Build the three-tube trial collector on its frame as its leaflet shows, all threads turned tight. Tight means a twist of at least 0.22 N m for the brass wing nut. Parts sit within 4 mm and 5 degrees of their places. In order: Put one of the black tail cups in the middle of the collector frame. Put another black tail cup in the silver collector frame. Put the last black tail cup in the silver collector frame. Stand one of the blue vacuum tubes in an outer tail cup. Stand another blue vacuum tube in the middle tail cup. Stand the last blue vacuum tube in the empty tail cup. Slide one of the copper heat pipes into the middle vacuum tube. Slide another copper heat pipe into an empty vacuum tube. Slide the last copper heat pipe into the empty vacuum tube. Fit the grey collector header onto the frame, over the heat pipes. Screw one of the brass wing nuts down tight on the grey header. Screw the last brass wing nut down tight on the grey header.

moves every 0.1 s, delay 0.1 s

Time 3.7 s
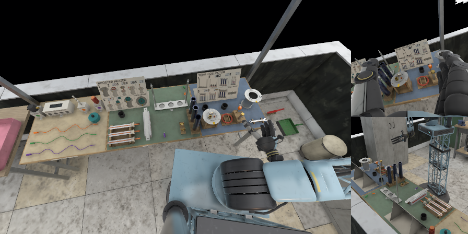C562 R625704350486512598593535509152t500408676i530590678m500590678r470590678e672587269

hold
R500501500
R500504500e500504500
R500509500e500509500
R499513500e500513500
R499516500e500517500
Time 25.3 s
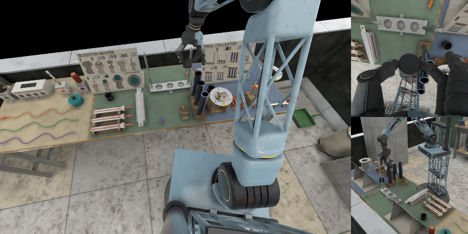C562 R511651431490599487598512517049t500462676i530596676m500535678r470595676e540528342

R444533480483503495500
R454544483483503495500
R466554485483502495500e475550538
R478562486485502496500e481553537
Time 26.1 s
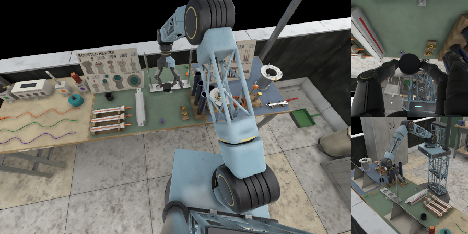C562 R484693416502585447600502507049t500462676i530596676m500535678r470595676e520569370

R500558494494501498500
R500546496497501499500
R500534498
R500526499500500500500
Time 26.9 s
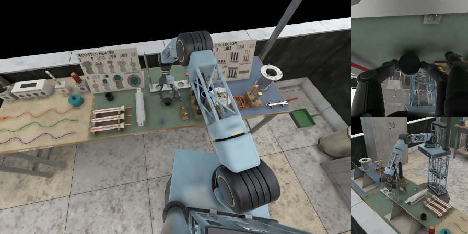C562 R484724414504580439600500506049t500462676i530596676m500535678r470595676e516592377

hold
hold
hold
Rt500507499m500489498
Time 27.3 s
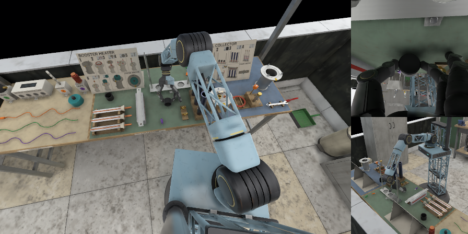C562 R484725414503580440600500506049t500462676i530596676m500535678r470595676e516592377

Rt500501500m500498500
Rt500499500m500501500
hold
Rt500499500m500500499
Rt500499500m500501500
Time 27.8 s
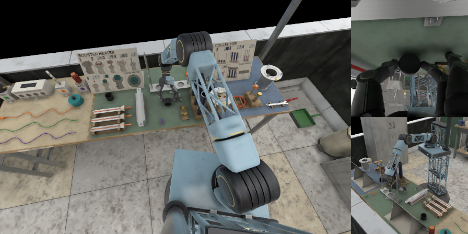C562 R484725414503580440600500506053t500461676i530596676m500538678r470595676e516592377

Rt500496500m500504500
Rt500494500i500513493m500505500r500513493
Rt500495500i500517490m500504500r500517491
Rt500497500i500517490m500502500r500521487
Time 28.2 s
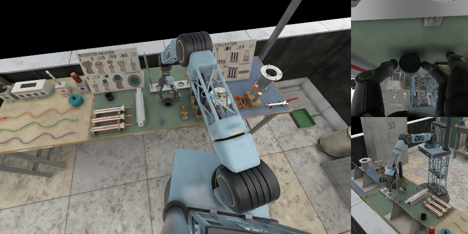C562 R484725414503580440600500506062t500456676i530605672m500542678r470604672e516592377

Rt500499500i500516489r500516489
Ri500514490r500512490
Ri500510492r500509493
hold
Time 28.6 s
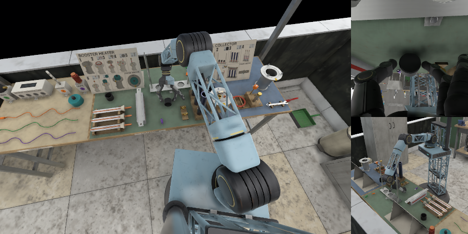C562 R484725414503580440600500506063t500456676i530622659m500542678r470621660e516592377

Ri500502498r500503497
R501495500t500498500i500502498m500502500
R501483500r500501499
R503472494501499500500i500503497r500505496
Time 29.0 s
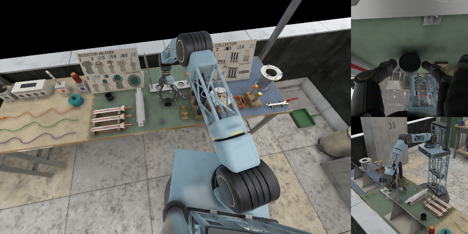C562 R484722414503580440600500506065t500455676i530622659m500543678r470620661e516590376

R508468477501496498500r500505496
R515472461502490495500e496452480
R520480450502483492500e487453474
R519487452502476491500
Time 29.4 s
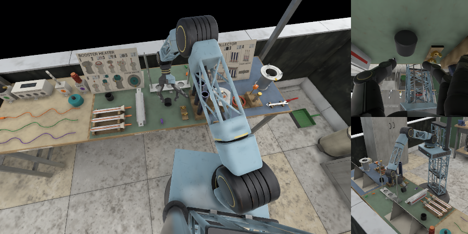C562 R490711400516581444598494519066t500454676i530622659m500544678r470624658e514571368

R511493466501470489500
R502497483500467488500
R496500493498465488500
R494500498497465489500
